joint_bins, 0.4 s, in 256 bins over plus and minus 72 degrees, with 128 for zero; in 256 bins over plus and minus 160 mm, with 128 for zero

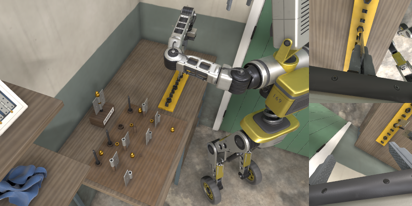R joints 151 -1 -126 60 -23 101 -134, 404 -5 477, 0 0 -100, 0 100 0, 110. L joints 91 43 -77 88 -89 104 -1, 491 230 233, 0 0 -100, -71 -70 0, 3. Torso joints 427. Base. Camera -488 846 1082, 59 -26 -76, -40 -92 0

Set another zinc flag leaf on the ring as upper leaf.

128 128 128 127 128 129 128 255 130 125 122 125 129 124 128 0 127 128 128 128
